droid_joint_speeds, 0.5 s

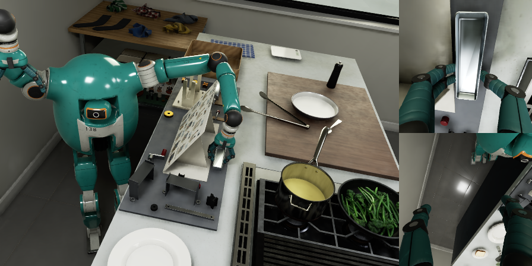R joints 4 143 42 93 -31 108 128, 278 -265 405, 0 0 -100, 0 100 0, 126, tips 0 -75 146, 12 74 147, -12 74 147. L joints 109 96 -119 94 -64 70 68, 395 475 34, -7 -11 -99, 51 85 -13, 39, tips 0 33 145, 12 -23 146, -12 -23 146. Torso joints 483. Base. Camera 1406 -87 1078, -72 32 -62, 33 94 10

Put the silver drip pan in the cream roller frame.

[-0.05, 0.01, -0.01, 0.00, 0.00, -0.03, -0.02, 0.00, 0.000, 0.000, 0.000, 0.000, 0.000, 0.000, 0.000, 0.000, 0.000, 0.26, 0.07, 0.19, -0.11, 0.03, 0.51, 0.04, 0.81, 0.000, 0.000, 0.000, 0.000, 0.000, 0.000, 0.000, 0.000, 0.000, 0.007, 0.000, 0.000, 0.000]
